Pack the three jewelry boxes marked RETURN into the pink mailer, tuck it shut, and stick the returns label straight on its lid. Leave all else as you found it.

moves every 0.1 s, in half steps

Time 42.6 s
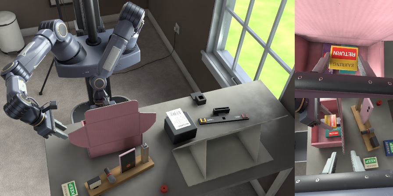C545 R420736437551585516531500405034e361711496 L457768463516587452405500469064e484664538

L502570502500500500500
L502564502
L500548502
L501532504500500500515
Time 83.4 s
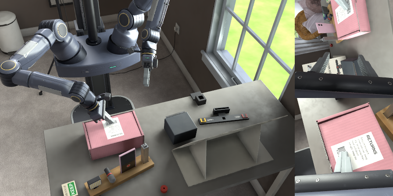C545 R460768478551586502506499400000e356711498 L499739508491564424507577564070e527641598

R500508502
R500492502 L500500502
R496472501502500502540
R480442499500500500540e481478507
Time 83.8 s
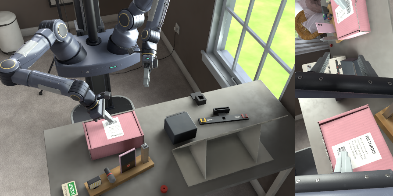C545 R460766478550586503506500400000e356709498 L499739508491564424507577564070e527641598

R454424499500500500540
R430426498500500500540
R416438496500498500540
R408442496500498500540
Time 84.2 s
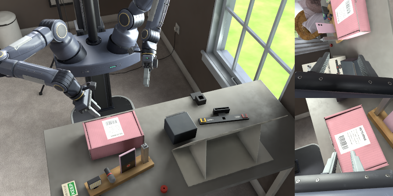C545 R445750477550586503506500400039e344702504 L499739508491564424507577564070e527641598

R408444496500500500538
R410444497e441482544
R418448496
R432458496
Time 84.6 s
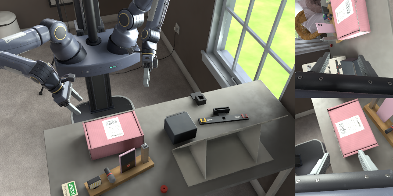C545 R426739476550586503506500400070e331698513 L499739508491564424507577564070e527641598

R452470499
R476486500
hold
hold
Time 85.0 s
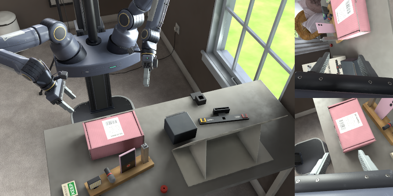C545 R422736476550586503506500400070e327696517 L499739508491564424507577564070e527641598

R502498502
hold
hold
hold
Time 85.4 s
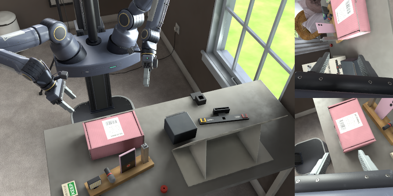C545 R422736476550586503506500400070e327696517 L499739508491564424507577564070e527641598

hold
hold
